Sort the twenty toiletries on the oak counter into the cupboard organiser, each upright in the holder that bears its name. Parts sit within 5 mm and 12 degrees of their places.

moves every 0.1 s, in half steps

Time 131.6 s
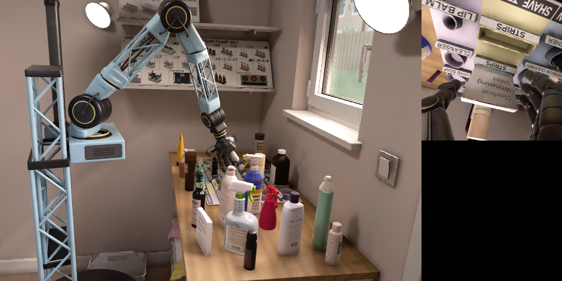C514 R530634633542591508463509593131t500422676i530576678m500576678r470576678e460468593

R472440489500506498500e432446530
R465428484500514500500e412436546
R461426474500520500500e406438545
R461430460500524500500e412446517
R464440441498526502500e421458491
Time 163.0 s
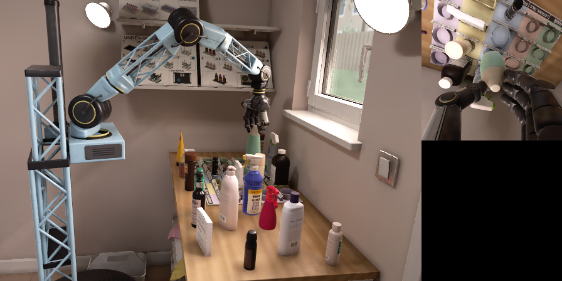C514 R559593670505599509452495587030t500480674i530533679m500533678r470532678e471480597

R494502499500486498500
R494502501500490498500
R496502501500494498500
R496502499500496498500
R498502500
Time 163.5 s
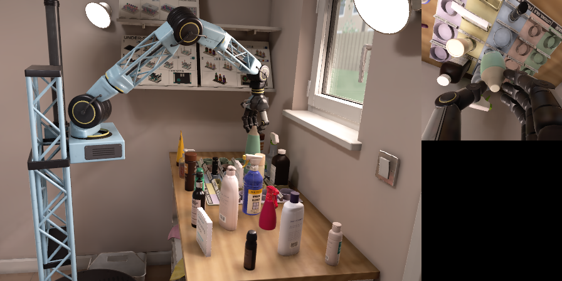C514 R558593669507599509446496584031t500479674i530532679m500533678r470532678e471479596

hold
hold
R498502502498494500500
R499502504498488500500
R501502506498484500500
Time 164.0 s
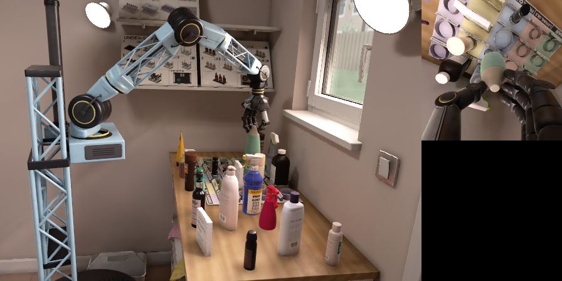C514 R558593670506599508441497581031t500479674i530532679m500533678r470532678e471479596

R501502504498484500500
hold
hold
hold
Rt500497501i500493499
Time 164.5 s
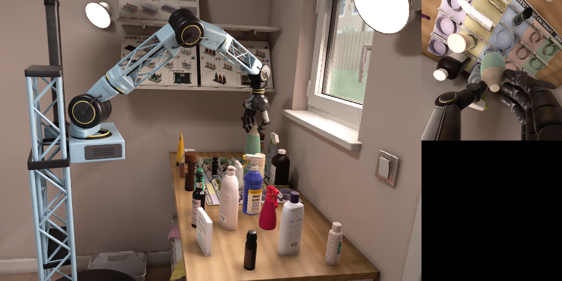C514 R558593671505600508436497577031t500479674i530532679m500533678r470532678e472480596

Rt500499500i500499500
R500500500i500501500m500501500
Rr500501500
Rt500499500i500501500m500502500r500502500
Ri500501500m500502500r500503500
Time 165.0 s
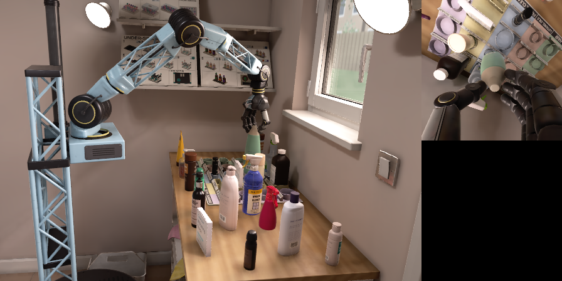C514 R558593671505600508436497577034t500477674i530534679m500534678r470533678e472480596

Rt500494500i500505500m500505500r500506500
Rt500483501i500509499m500508500r500508500
Rt500476501i500512499m500511500r500510500
Rt500480501i500510499m500512500r500511500
Rt500486501i500509500m500511500r500511500
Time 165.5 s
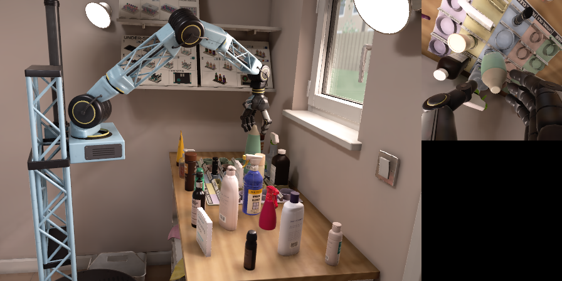C514 R558593671505600508436497577068t500456675i530546678m500547678r470546678e472480596

Ri500504500m500507500r500507500
Ri500501500m500502500r500503500
Ri500499500m500499500r500499500
Rm500498500r500498500
Rt500499500i500499500m500497500r500497500
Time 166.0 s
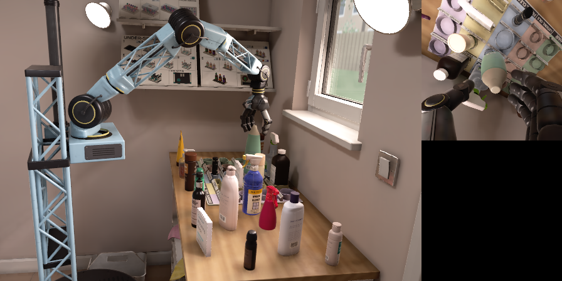C514 R558593671505600508436497577076t500451676i530548678m500550678r470549678e472480596

R498500498500504500500r500498500
R496500499500510502500
R493498497498520502500
R491496497498530502500
R490496500498534502500
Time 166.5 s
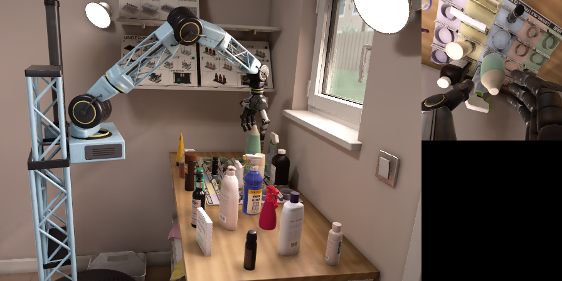C514 R556592670505600506451497587075t500451676i530548678m500548678r470548678e470478598

R491496497498534502500
R495496497498536502500
R496496499501536504500
R496498501501534504500e497498509
R498500498498534502500
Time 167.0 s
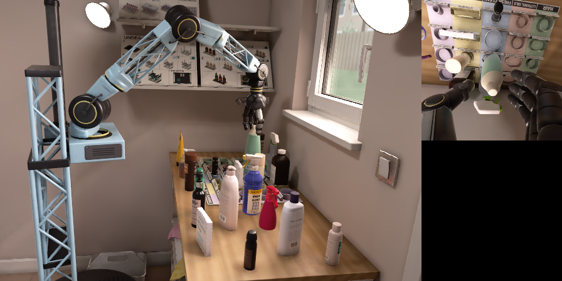C514 R555592669504600504482497598075t500451676i530548678m500548678r470548678e468476602

R500500500498536502500
R498498502498536502500
R500500500498536502500
R500500500499534504500
R500500500499534504500
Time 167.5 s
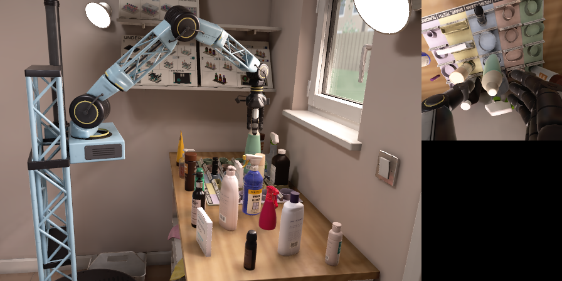C514 R555592669502600502516498599075t500451676i530548678m500548678r470548678e467476607

R500500500498536502500
R500498500498536502500
R500498500498534502500
R500500500500532502500
R500500500500530502500
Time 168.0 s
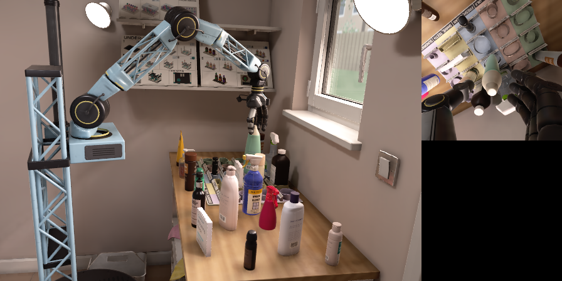C514 R555592670500600500547500588075t500451676i530548678m500548678r470548678e466476611

R500500498498524502500
R500500500498516502500
hold
R500500500500502500500
hold
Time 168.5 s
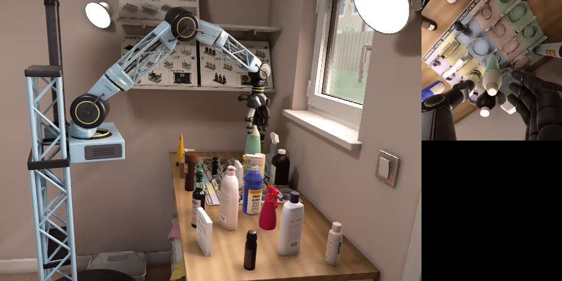C514 R555592669499600500556501583075t500451676i530548678m500548678r470548678e466476613

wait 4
R500498500
hold
R500498500
hold
hold
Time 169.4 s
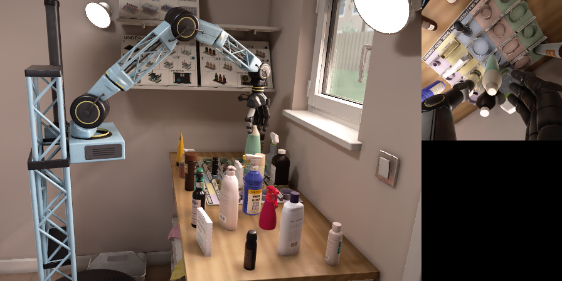C514 R555592670499600500556501583075t500451676i530548678m500548678r470548678e466476613

R498524500t500504500i500496500m500496500r500496500
R496548501t500505500i500495500m500495500r500495500
R496554501500498500500i500495500m500495500r500495500
R498542500t500504500i500495500m500495500r500495500
R498522498t500505500i500497500
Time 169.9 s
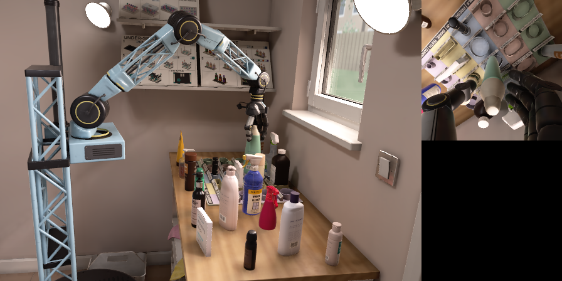C514 R554602670499600499555501583064t500455676i530542678m500542678r470542678e469479614

Rt500501500i500499500m500499500r500499500
R500500500t500503500i500498500m500498500r500498500
Rt500501500i500499500m500499500r500499500
Ri500498500m500498500r500498500
Rt500504500i500495500m500495500r500495500
Rt500508500i500492500m500492500r500492500
Rt500511500i500490500m500489500r500489500
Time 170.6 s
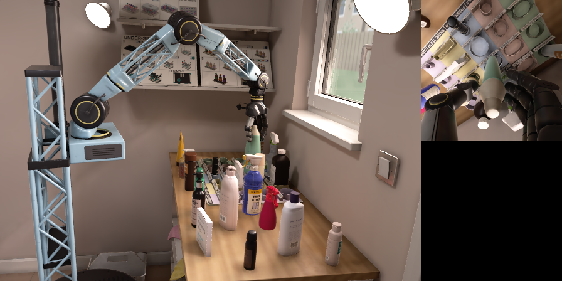C514 R554602670499600500555501583054t500460676i530537678m500537679r470537678e469479614

Rt500512500i500489500m500488500r500488500
Rt500512500i500488500m500500499r500488500
Rt500499500i500488500m500501499r500488500
Ri500494500r500494500
Rt500507498i500499499m500495499r500497499
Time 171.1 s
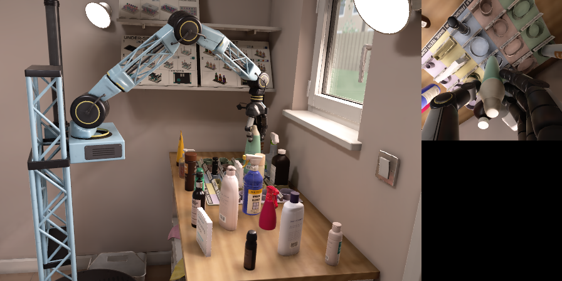C514 R554602670499600500555501583047t500465677i530523679m500535678r470523679e469479614

Rt500519495i500497498m500492498r500496497
Rt500526492i500494497m500489498r500492497
Ri500492497r500490496
Ri500491497m500487497
Ri500490497m500486497r500489496
